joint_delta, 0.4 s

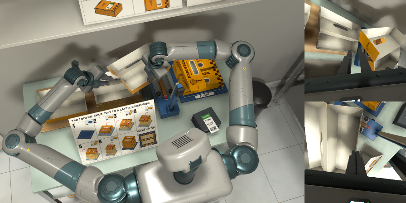R joints 102 23 -89 104 -86 88 149, 594 -34 339, 15 6 -99, -91 -38 -16, 1. L joints 78 52 -71 110 88 -63 81, 654 162 308, 32 -54 -78, 31 -72 62, 22. Torso joints 847. Base. Camera -165 203 1578, 45 -15 -88, -26 -97 3

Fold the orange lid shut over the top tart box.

R500501500500499499499499 L380505539471562661359500 B500500500
